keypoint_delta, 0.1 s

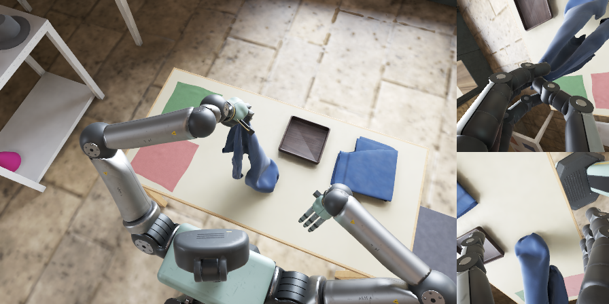R 297 1114 214, 0 100 1, -73 1 -68, 126, tips 0 -75 145, 23 74 147, 0 74 147, -23 74 147. L 22 883 493, 36 85 39, -68 52 -51, 0, tips 0 9 142, 23 12 141, 0 -6 148, -23 12 141. Base. Camera 1443, -3 93 38, 100 3 0

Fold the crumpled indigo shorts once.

R501481500 L500480501t500485492i500500500m500519491r500499500 B500500500
